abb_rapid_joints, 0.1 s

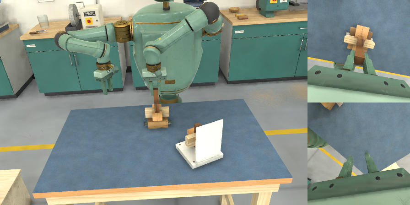R joints 91 83 -87 139 -127 108 142, 318 -325 179, 1 0 -100, 87 -50 1, 34. L joints 124 -10 -118 96 136 -68 109, 366 -87 174, 2 1 -100, -1 -100 -1, 23. Torso joints 339. Base. Camera 1488 -95 785, -86 0 -51, 3 100 -6
T_ROB_R: MoveAbsJ [91.2,82.6,-86.8,138.7,-127.0,107.8,141.7], vmax, fine, tool0;
T_ROB_R: g_MoveTo 34.2;
T_ROB_L: MoveAbsJ [124.1,-10.0,-118.4,95.8,136.0,-68.3,109.2], vmax, fine, tool0;
T_ROB_L: g_MoveTo 23.1;
Set_torso [338.9];
Set_base [0.0,0.0,0.0];

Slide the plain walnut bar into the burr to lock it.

T_ROB_L: MoveAbsJ [122.6,-10.8,-119.6,95.6,133.9,-66.7,109.6], vmax, fine, tool0;
T_ROB_L: g_MoveTo 0.1;
